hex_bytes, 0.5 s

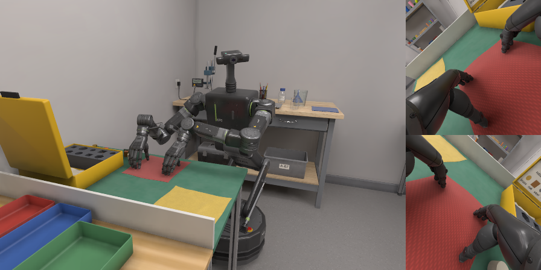R -296 513 1205, 7 100 -4, -22 -2 -98, 96, tips 15 -11 123, 21 104 125, 4 105 125, -13 104 121, -28 102 104. L -142 513 1142, -7 100 2, 51 2 86, 96, tips 15 11 123, 21 -104 125, 4 -106 125, -13 -104 121, -28 -103 103. Base. Camera 1307, 1 29 96, 100 -2 0

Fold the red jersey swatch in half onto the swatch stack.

8058037FB80080080053480C94182D7FE73F81A8017BF80D80279A8007FB7B28238008057FC80080080052B8016AE83A7FF8AC82080B87680180184B8017FF85882D800800800
